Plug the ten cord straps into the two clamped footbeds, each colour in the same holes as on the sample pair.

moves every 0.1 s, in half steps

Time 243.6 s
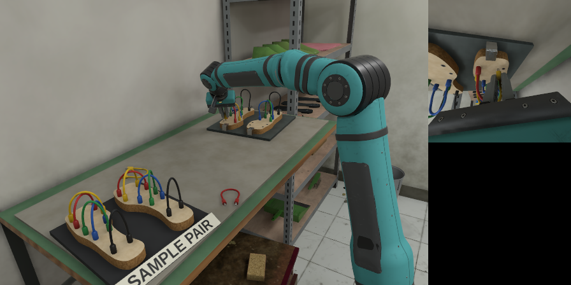C523 R507607565514583555402504519010

R485490522512500508500
hold
R497496503503500503500
hold
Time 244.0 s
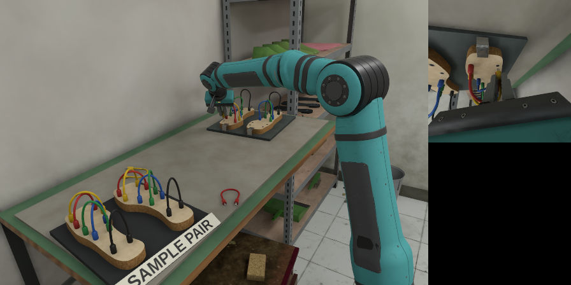C523 R506606567511581558402500519010

hold
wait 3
R501500499
R501506499
R501510499
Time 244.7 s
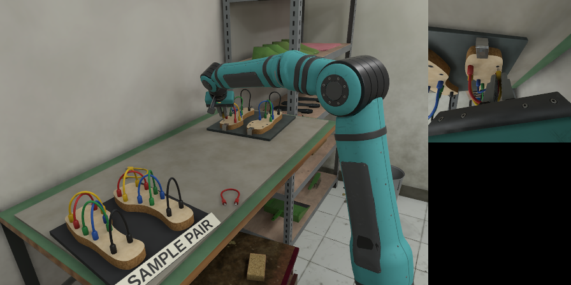C523 R506607568511581558402500519010

R500512497
R501514499
R500520500
R501526501497500500500
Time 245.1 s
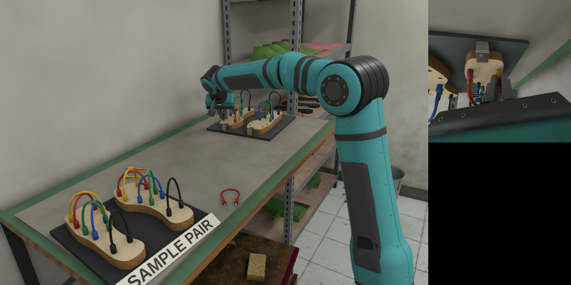C523 R506610567511581558402500519010

R502530504
R502528507494500500500
R502526507
hold
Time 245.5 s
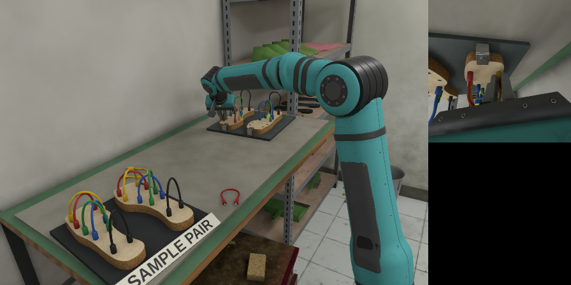C523 R506611567511581557402500519010

R502524507
R500516503500500500500
R500506500
hold
R500504500500498500500
hold
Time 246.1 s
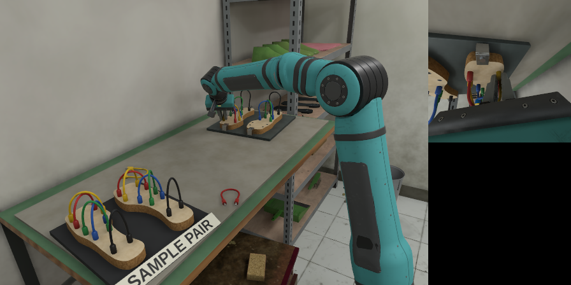C523 R506611567511581557402500519010

hold
R501500499
R500494497
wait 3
R500494497500500500512
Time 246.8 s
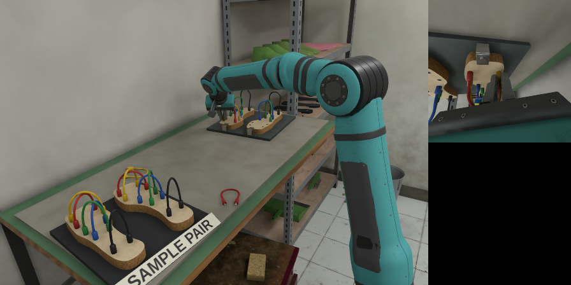C523 R506611567511581557402500518010

hold
hold
hold
R500494494
R500486489
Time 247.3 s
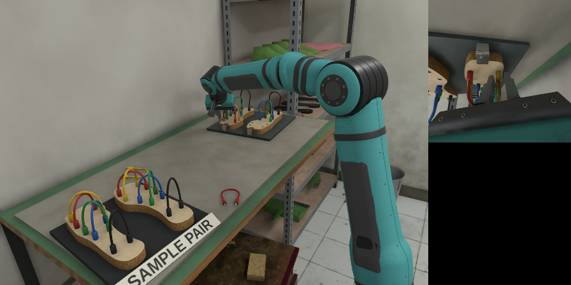C523 R506610567511581557402500518022

R498472476
R498460462
R497456439496502502500
R498462418490502502500
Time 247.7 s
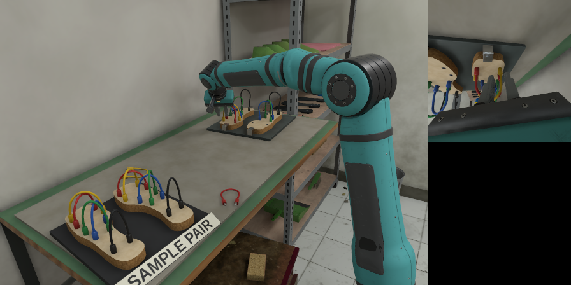C523 R505604560511582556402500519022

R502476394483502503500
R506488375476502505500
R505498361473502505500
R507504354470502505500
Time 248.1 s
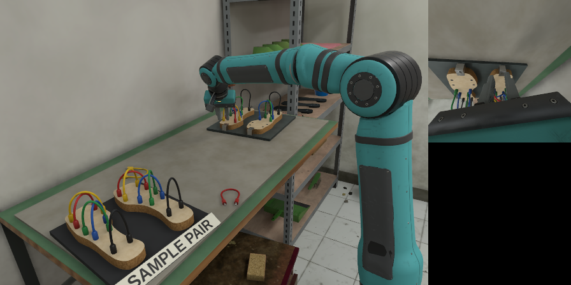C523 R505602539509589545402500520022

R507504351469502506500
R507504351469502506500
R509506351469502506500
R508506350469502506500
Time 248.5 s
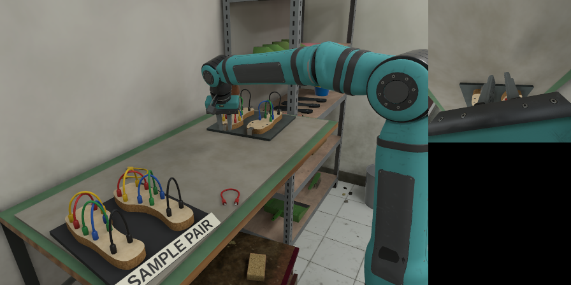C523 R506604513506596528402500521022

R508504350469502506500
R508504350469502506500
R507504351469502506500
R507504351468502508500
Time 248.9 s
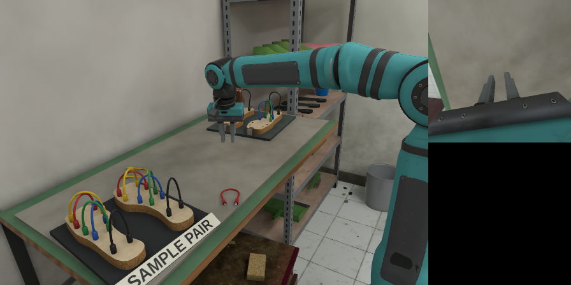C523 R507605487502599511402500522022

R507504351468502508500
R508504350468502508500
R508502350469502506500
R508502350469502506500
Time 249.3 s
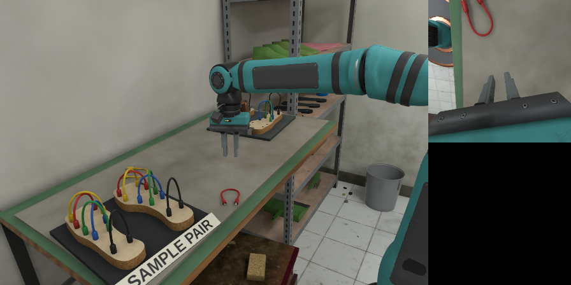C523 R508606461498600493403500523022

R507502351469502506500
R508502353468502508500
R508504361469502506500
R506508375472500506500
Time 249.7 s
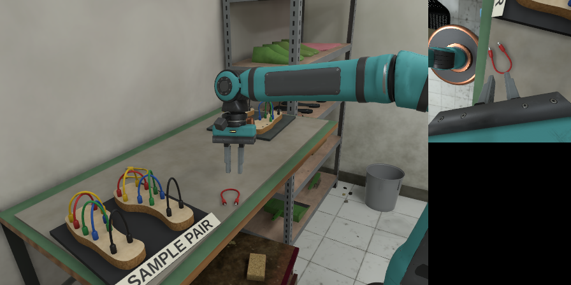C523 R509607436494597475403500524022

R505512402479500505500
R503516433486500503500
R503516462492502503500
hold
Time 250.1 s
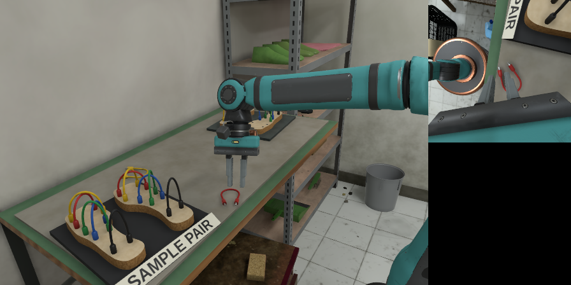C523 R509609425492594468403500525022

R501504493
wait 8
R503498500
R503500500
hold
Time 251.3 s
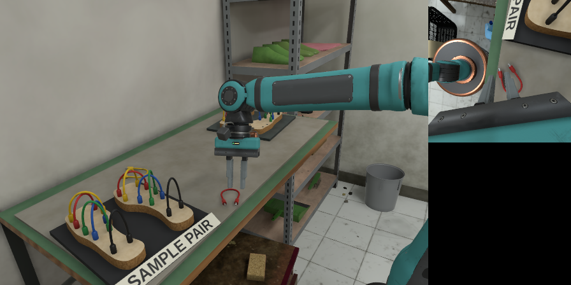C523 R509610425491594467403500525022

R501500501
hold
hold
hold
